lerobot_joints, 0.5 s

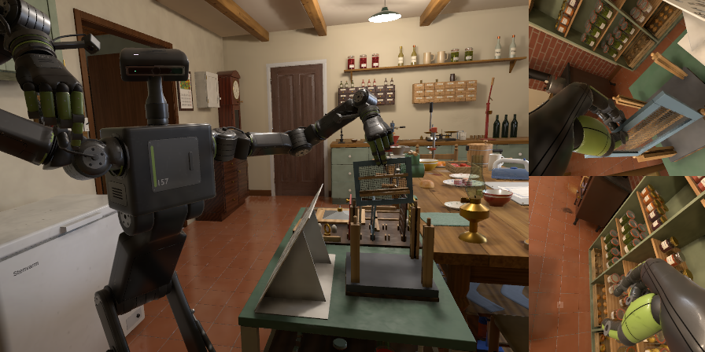R joints 10 116 25 110 111 -78 30, 376 -357 487, 0 0 -100, 100 0 0, 22, tips 15 21 124, 15 72 125, 6 43 74, -10 40 66, -21 39 60. L joints 69 76 -36 76 101 -88 -63, 476 505 356, 26 16 -95, -53 85 0, 2, tips 15 -38 125, 24 -54 126, 6 -55 125, -10 -43 56, -22 -42 51. Torso joints 442. Base. Camera 990 -547 514, -69 70 -17, 72 69 -4
{"right_j1.pos": 10.2, "right_j2.pos": 116.0, "right_j3.pos": 25.0, "right_j4.pos": 110.5, "right_j5.pos": 110.6, "right_j6.pos": -78.4, "right_j7.pos": 29.9, "right_grip.pos": 22, "right_thumb_x.pos": 14.6, "right_thumb_y.pos": 21.1, "right_thumb_z.pos": 124.2, "right_index_x.pos": 15.2, "right_index_y.pos": 72.0, "right_index_z.pos": 125.1, "right_middle_x.pos": 6.0, "right_middle_y.pos": 43.5, "right_middle_z.pos": 74.4, "right_ring_x.pos": -10.0, "right_ring_y.pos": 40.1, "right_ring_z.pos": 65.9, "right_little_x.pos": -21.3, "right_little_y.pos": 39.3, "right_little_z.pos": 59.5, "left_j1.pos": 68.9, "left_j2.pos": 75.7, "left_j3.pos": -36.4, "left_j4.pos": 76.0, "left_j5.pos": 101.3, "left_j6.pos": -88.4, "left_j7.pos": -63.2, "left_grip.pos": 2, "left_thumb_x.pos": 15.2, "left_thumb_y.pos": -38.2, "left_thumb_z.pos": 124.7, "left_index_x.pos": 24.0, "left_index_y.pos": -54.5, "left_index_z.pos": 126.0, "left_middle_x.pos": 5.8, "left_middle_y.pos": -55.1, "left_middle_z.pos": 125.3, "left_ring_x.pos": -10.5, "left_ring_y.pos": -42.9, "left_ring_z.pos": 55.7, "left_little_x.pos": -22.2, "left_little_y.pos": -42.1, "left_little_z.pos": 51.0, "t1.pos": 442.4, "forward.pos": 0.0, "left.pos": 0.0, "turn_left.pos": 0.0}

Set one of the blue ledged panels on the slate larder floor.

{"right_j1.pos": 10.2, "right_j2.pos": 116.0, "right_j3.pos": 25.0, "right_j4.pos": 110.5, "right_j5.pos": 110.6, "right_j6.pos": -78.4, "right_j7.pos": 29.9, "right_grip.pos": 22, "right_thumb_x.pos": 14.8, "right_thumb_y.pos": 21.0, "right_thumb_z.pos": 124.2, "right_index_x.pos": 15.0, "right_index_y.pos": 72.2, "right_index_z.pos": 125.1, "right_middle_x.pos": 6.0, "right_middle_y.pos": 43.5, "right_middle_z.pos": 74.5, "right_ring_x.pos": -10.1, "right_ring_y.pos": 40.1, "right_ring_z.pos": 65.9, "right_little_x.pos": -21.0, "right_little_y.pos": 39.3, "right_little_z.pos": 59.7, "left_j1.pos": 67.1, "left_j2.pos": 76.6, "left_j3.pos": -36.4, "left_j4.pos": 77.1, "left_j5.pos": 102.2, "left_j6.pos": -86.8, "left_j7.pos": -63.3, "left_grip.pos": 0, "left_thumb_x.pos": 16.7, "left_thumb_y.pos": -49.6, "left_thumb_z.pos": 120.9, "left_index_x.pos": 22.4, "left_index_y.pos": -47.7, "left_index_z.pos": 123.6, "left_middle_x.pos": 6.0, "left_middle_y.pos": -50.0, "left_middle_z.pos": 123.1, "left_ring_x.pos": -10.7, "left_ring_y.pos": -43.1, "left_ring_z.pos": 55.3, "left_little_x.pos": -21.5, "left_little_y.pos": -41.3, "left_little_z.pos": 50.7, "t1.pos": 442.4, "forward.pos": -0.1, "left.pos": 0.2, "turn_left.pos": 0.0}
